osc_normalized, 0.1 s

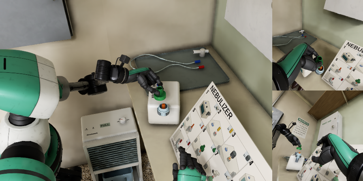R 517 -164 192, 8 96 -26, 31 22 92, 29, tips 15 17 124, 15 77 125, 6 44 74, -10 40 66, -21 39 60. L 524 135 211, 61 -45 -65, -62 -79 -3, 6, tips 15 -33 124, 15 -63 125, 6 -45 63, -10 -42 56, -22 -42 51. Base. Camera 363 -643 867, 8 77 -64, 99 -15 -7

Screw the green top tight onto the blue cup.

[0.000, 0.000, 0.000, 0.000, 0.000, 0.000, 0.40, 0.000, 0.000, 0.000, 0.000, 0.000, 0.000, 0.000, 0.000, 0.000, 0.000, 0.000, 0.000, 0.000, 0.000, 0.000, -0.003, -0.002, -0.005, 0.000, 0.000, 0.000, 1.00, 0.000, 0.000, 0.000, 0.000, 0.000, 0.000, 0.000, 0.000, 0.000, 0.000, 0.000, 0.000, 0.000, 0.000, 0.000, 0.000, 0.000, 0.000]
